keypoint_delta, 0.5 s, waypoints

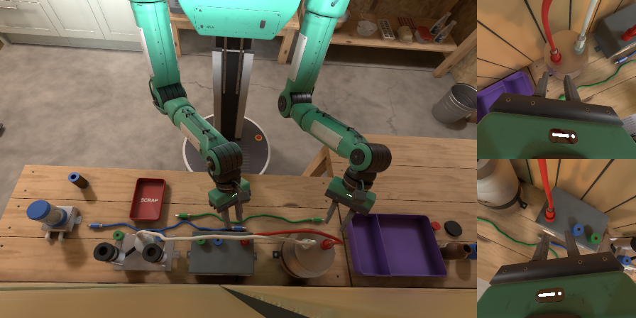R 38 727 169, 15 82 -56, -81 -22 -54, 32. L 320 674 155, -16 80 -57, -80 23 55, 32. Base. Camera 880, 6 89 45, 100 -7 0

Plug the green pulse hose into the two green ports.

R483501523413524521442495506 L471517531586524520558496506 B500500500
